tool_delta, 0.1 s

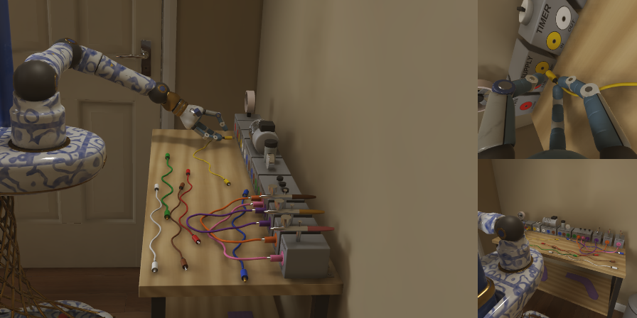R -33 620 1881, 83 56 0, -56 83 0, 17, tips 0 -32 146, 12 3 148, -4 3 148. Base. Camera 660, 2 35 94, 100 -6 0

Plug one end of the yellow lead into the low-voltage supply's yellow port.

R500493503500500500486t500501500i493500498m505498498 B500500500
